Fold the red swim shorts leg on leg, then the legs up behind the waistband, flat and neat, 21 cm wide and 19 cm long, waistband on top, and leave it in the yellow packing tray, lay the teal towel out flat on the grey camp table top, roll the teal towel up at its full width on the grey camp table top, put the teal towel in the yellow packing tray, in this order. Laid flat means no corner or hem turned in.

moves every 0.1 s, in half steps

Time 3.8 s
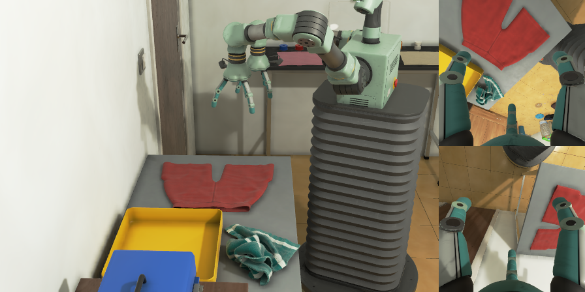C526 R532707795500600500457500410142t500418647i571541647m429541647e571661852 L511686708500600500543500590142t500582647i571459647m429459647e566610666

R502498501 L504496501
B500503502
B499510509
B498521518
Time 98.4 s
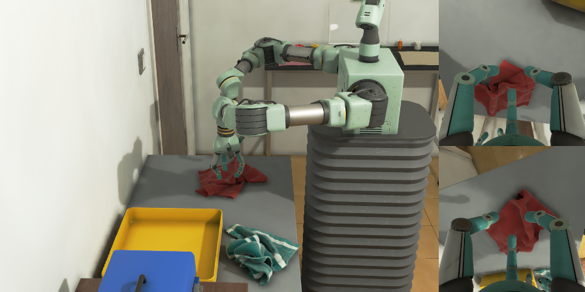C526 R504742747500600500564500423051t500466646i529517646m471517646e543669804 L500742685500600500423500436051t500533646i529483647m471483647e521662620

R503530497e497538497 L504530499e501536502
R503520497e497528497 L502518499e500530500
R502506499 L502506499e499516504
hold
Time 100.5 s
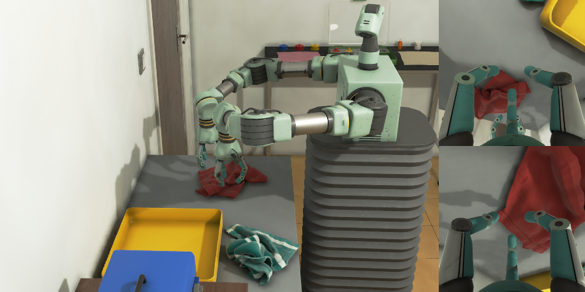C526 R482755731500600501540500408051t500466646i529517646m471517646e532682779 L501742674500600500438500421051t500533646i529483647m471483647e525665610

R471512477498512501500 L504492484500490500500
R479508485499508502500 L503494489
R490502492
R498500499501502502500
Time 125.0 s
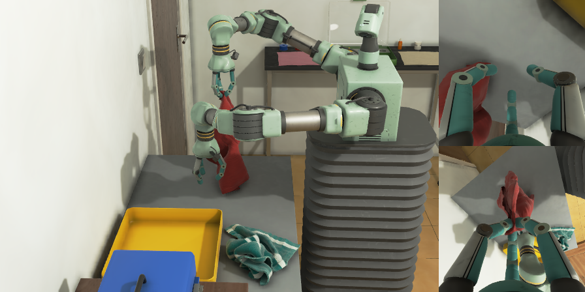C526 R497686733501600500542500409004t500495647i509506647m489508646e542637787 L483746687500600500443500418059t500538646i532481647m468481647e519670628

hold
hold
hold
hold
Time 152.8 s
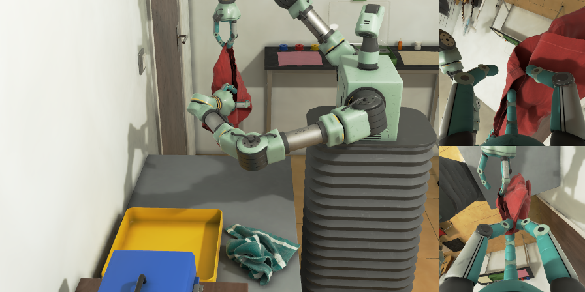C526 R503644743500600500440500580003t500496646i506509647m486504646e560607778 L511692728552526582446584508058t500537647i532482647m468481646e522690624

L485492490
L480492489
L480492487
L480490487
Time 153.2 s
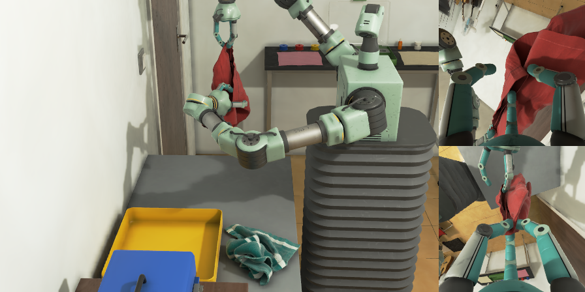C526 R503644742500600500440500580003t500496646i506509647m486504646e560607778 L507691726552526582446584508062t500539647i534480647m466480646e521689625

L480490487
L485492490
L490494492
hold
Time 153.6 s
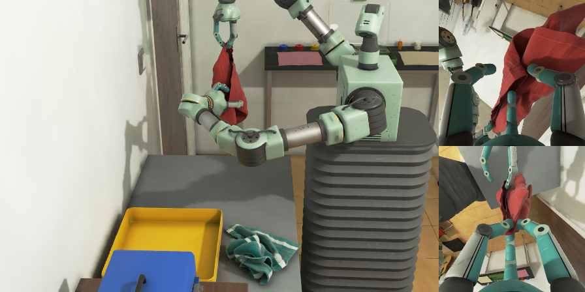C526 R503644742500600500440500580003t500496646i506509647m486504646e560607778 L504690725552526582446584508062t500539647i534480647m466480646e521687625

hold
hold
hold
hold
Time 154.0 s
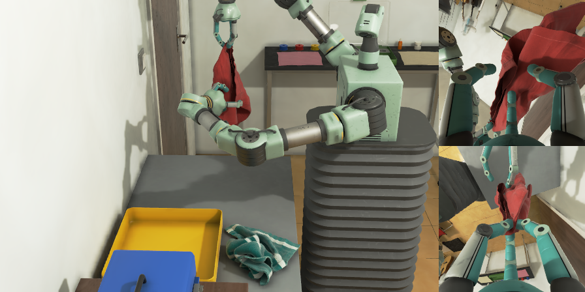C526 R503644742500600500440500580003t500496646i506509647m486504646e560607778 L504690724552526582446584508062t500539647i534480647m466480646e521687625

hold
hold
hold
hold
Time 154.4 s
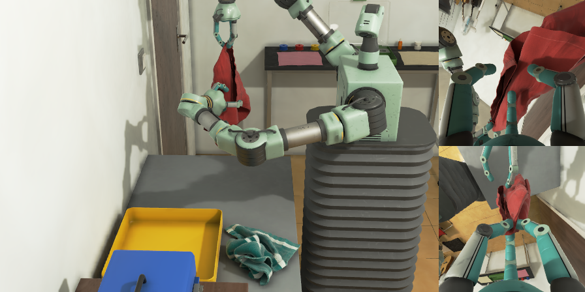C526 R503644743500600500440500580003t500496646i506509647m486504646e560607778 L504690724552526582446584508062t500539647i534480647m466480646e521687625

hold
hold
hold
hold
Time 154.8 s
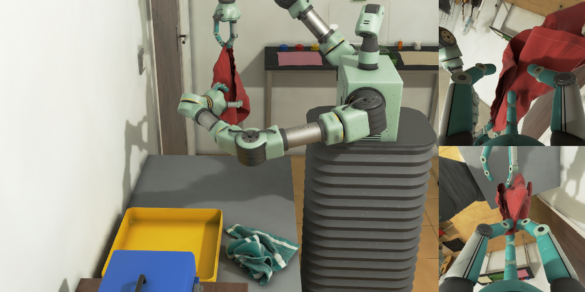C526 R503644742500600500440500580003t500496646i506509647m486504646e560607778 L504690724552526582446584508062t500539647i534480647m466480646e521687625

hold
hold
hold
hold
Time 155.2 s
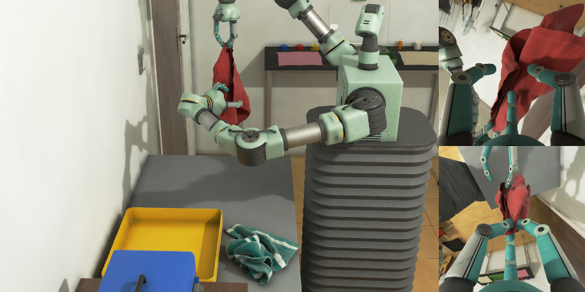C526 R503644742500600500440500580003t500496646i506509647m486504646e560607778 L504690724552526582446584508062t500539647i534480647m466480646e521687625

hold
hold
hold
hold
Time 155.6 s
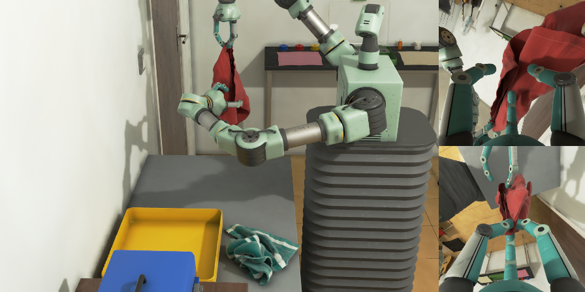C526 R503644742500600500440500580003t500496646i506509647m486504646e560607778 L504690724552526582446584508062t500539647i534480647m466480646e521687625

hold
hold
hold
hold
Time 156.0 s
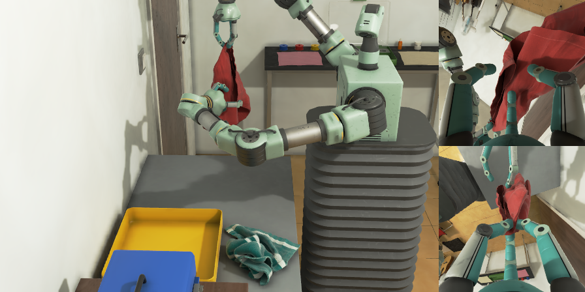C526 R503644742500600500440500580003t500496646i506509647m486504646e560607778 L504690724552526582446584508062t500539647i534480647m466480646e521687625

hold
hold
hold
hold
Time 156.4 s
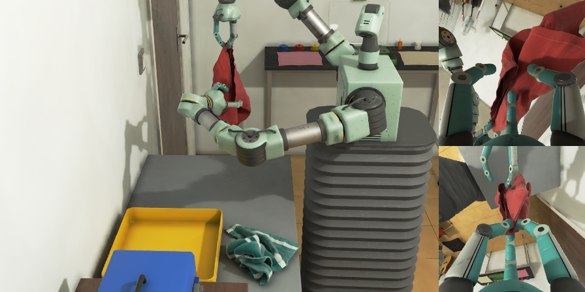C526 R503644742500600500440500580003t500496646i506509647m486504646e560607778 L504690724552526582446584508062t500539647i534480647m466480646e521687625

hold
hold
hold
hold
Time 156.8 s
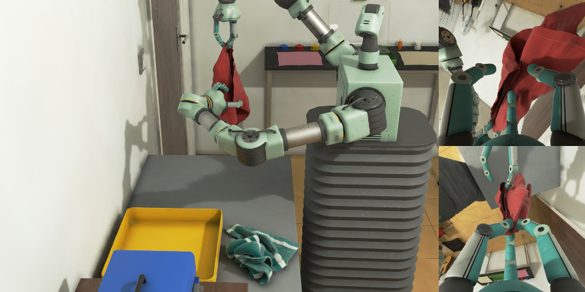C526 R503644742500600500440500580003t500496646i506509647m486504646e560607778 L504690724552526582446584508062t500539647i534480647m466480646e521687625

hold
hold
hold
hold
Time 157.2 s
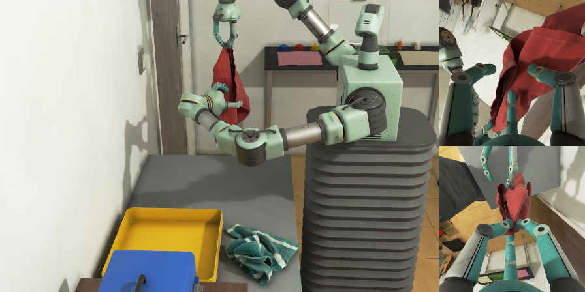C526 R503644742500600500440500580003t500496646i506509647m486504646e560607778 L504690724552526582446584508062t500539647i534480647m466480646e521687625

hold
hold
hold
hold
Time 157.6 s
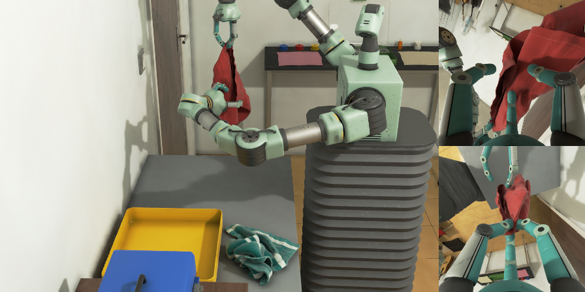C526 R503644742500600500440500580003t500496646i506509647m486504646e560607778 L504690724552526582446584508062t500539647i534480647m466480646e521687625

hold
hold
hold
hold
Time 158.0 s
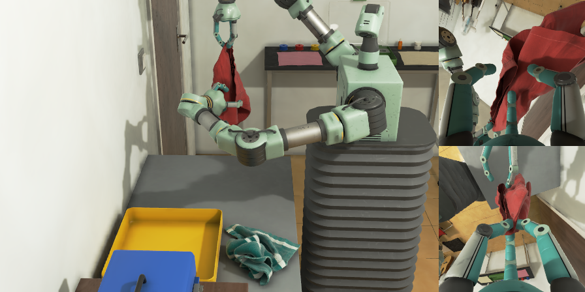C526 R503644742500600500440500580003t500496646i506509647m486504646e560607778 L504690724552526582446584508062t500539647i534480647m466480646e521687625

hold
hold
hold
hold
L504498501
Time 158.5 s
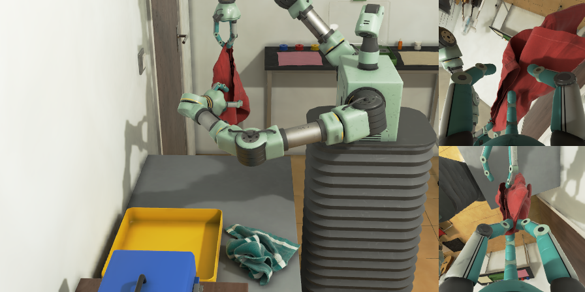C526 R503644742500600500440500580003t500496646i506509647m486504646e560607778 L504690724552526582446584508062t500539647i534480647m466480646e521687625

L505500505
L508500508
L509502512
L512502515
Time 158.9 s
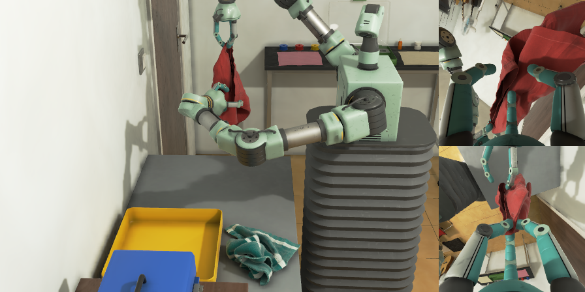C526 R503644742500600500440500580003t500496646i506509647m486504646e560607778 L504691726551526582446584508062t500539647i534480647m466480646e521687626

L513502517
L513502519
L513502517
L515504517
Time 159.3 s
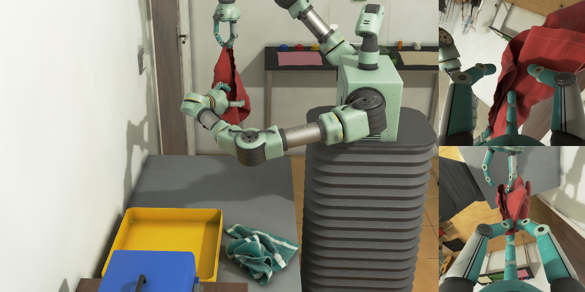C526 R503644743500600500440500580003t500496646i506509647m486504646e560607778 L506691729552526582446584508062t500539647i534480647m466480646e521688627

L513504517
L513504517
L512502515
L509500512
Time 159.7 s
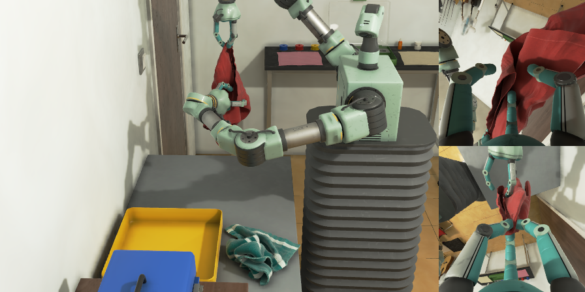C526 R503644743500600500440500580003t500496646i506509647m486504646e560607778 L508692732552526582446584508062t500539647i534480647m466480646e521689629

L508500508
hold
hold
hold
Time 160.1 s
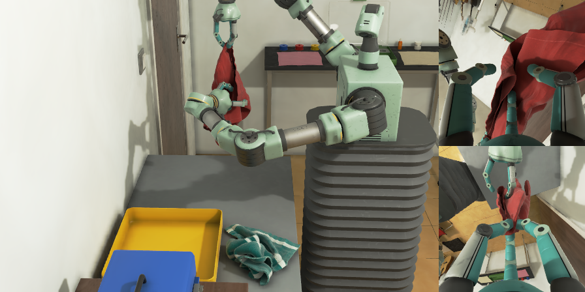C526 R503644743500600500440500580003t500496646i506509647m486504646e560607778 L508693733552526582446584508062t500539647i534480647m466480646e521690630

hold
hold
hold
hold
hold
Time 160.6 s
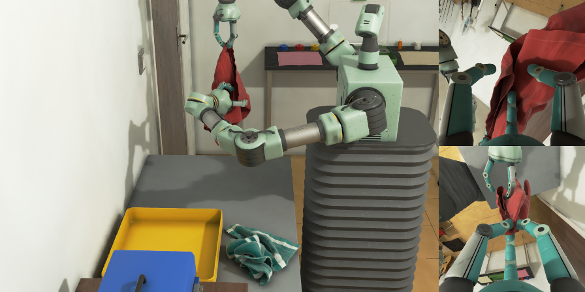C526 R503644743500600500440500580003t500496646i506509647m486504646e560607778 L508693733552526582446584508062t500539647i534480647m466480646e521690629

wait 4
Lt500495500i495503500m504503500
L504496499
Lt500495500i495503500
Lt500495500i495503500m504502500
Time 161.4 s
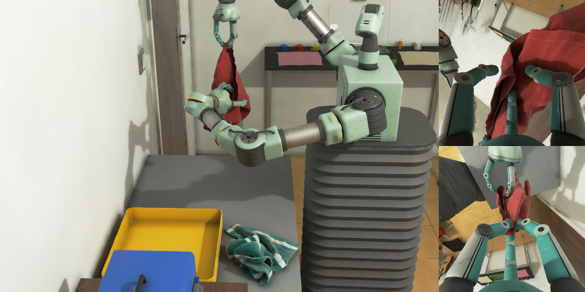C526 R503644743500600500440500580003t500496646i506509647m486504646e560607778 L508693733552526582446584508053t500534647i530483647m470483646e521689629

Lt500495500i495503500m504502500
Lt500495500i495503500m504502500
Lt500495500i495503500m504502500
Lt500495500i495503500m504502500
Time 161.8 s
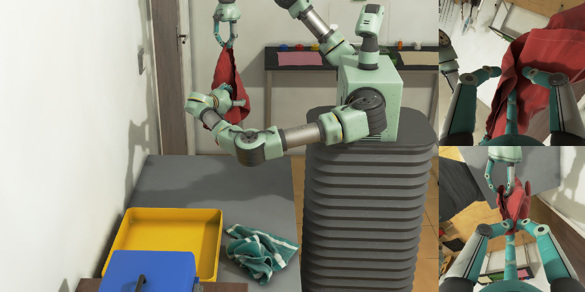C526 R503644743500600500440500580003t500496646i506509647m486504646e560607778 L508693733552526582446584508043t500529647i525486647m473485646e521689629

Lt500495500i495503500m504502500
Lt500495500i495503499m504502500
Lt500495500i495503499m504502500
Lt500495500i495503500m504502500
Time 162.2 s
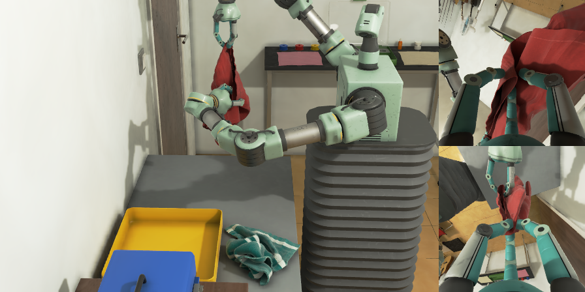C526 R503644743500600500440500580003t500496646i506509647m486504646e560607778 L508693733552526582446584508030t500522647i519489647m478487646e521689629

Lt500495500i496502500m504503500
Lt500495500i496502500m504503500
Lt500495500i495503500m504503500
Lt500495500m504502500
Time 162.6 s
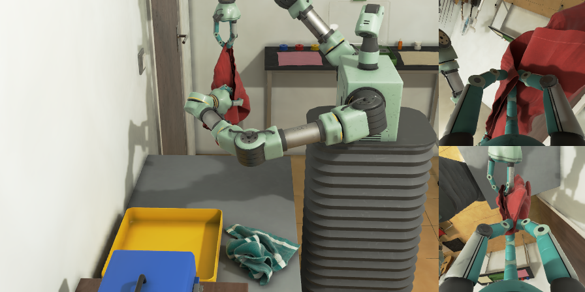C526 R503644743500600500440500580003t500496646i506509647m486504646e560607778 L508693733552526582446584508019t500516647i514492647m483490647e521689629

Lt500495500i496503500m504502500
Lt500495500i495503500m504502500
Lt500495500i495503500m504502500
Lt500495500i495503500m504503500
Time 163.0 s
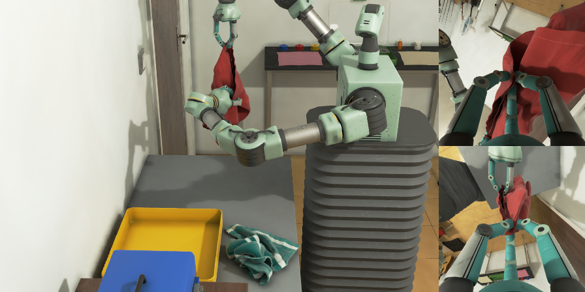C526 R503644743500600500440500580003t500496646i506509647m486504646e560607778 L508693733552526582446584508008t500511647i509495647m487492647e521689629

Lt500494500i494503500m505503500
Lt500493499i493504499m505503500
Lt500492498i497503498m506503499
Lt500496498m507504499
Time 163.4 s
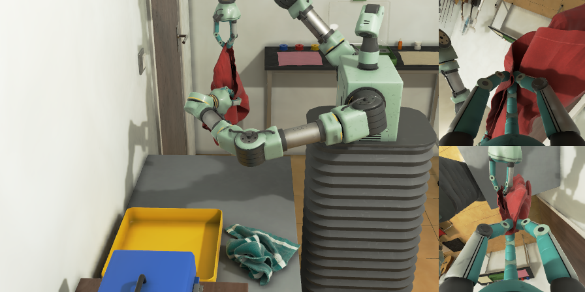C526 R503644743500600500440500580003t500496646i506509647m486504646e560607778 L508693733552526582446584508005t500509649i508494650m489494648e521689629

Lm508504498
Lm508504498
Lm508504498
Lt500496498m506503498
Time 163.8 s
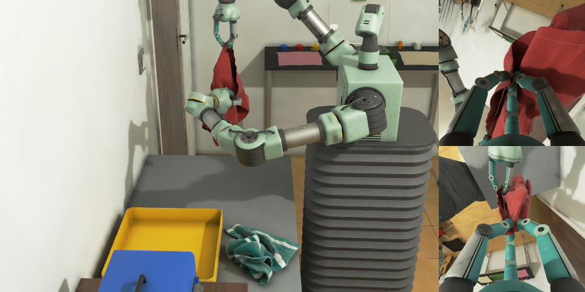C526 R503644743500600500440500580003t500496646i506509647m486504646e560607778 L508693733552526582446584508003t500508648i510493649m493497648e521689629

Lt500485492i481512488m517509489
Lt500475484i469519475m529515475
Lt500468477i462524463m536519464
hold
